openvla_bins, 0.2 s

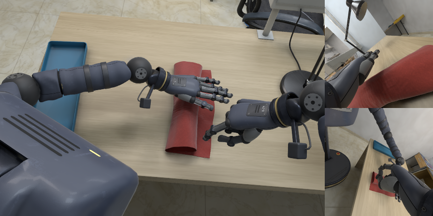R 162 78 735, -7 59 81, -93 -33 16, 0, tips 33 78 94, 29 110 121, 5 40 64, -10 38 58, -22 37 55. L 105 1 996, 39 57 72, -92 18 35, 30, tips 57 -103 74, 27 -143 97, 5 -154 102, -18 -142 102, -40 -123 85. Camera 821, 7 -59 -81

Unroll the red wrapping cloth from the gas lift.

128 128 128 128 128 128 0 128 128 128 128 128 128 128 128 128 128 128 128 128 128 128 128 129 129 128 128 128 78 128 128 128 128 128 128 128 128 128 128 128 128 128 128 128
